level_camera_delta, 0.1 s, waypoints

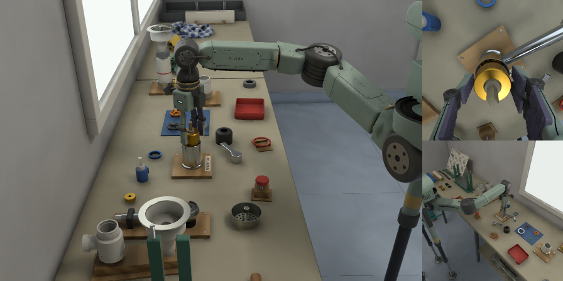R -72 619 1117, 0 100 0, 55 0 84, 57. Base. Camera 738, -1 50 87, 100 2 0

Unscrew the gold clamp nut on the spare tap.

R500499500500581500500 B500500500
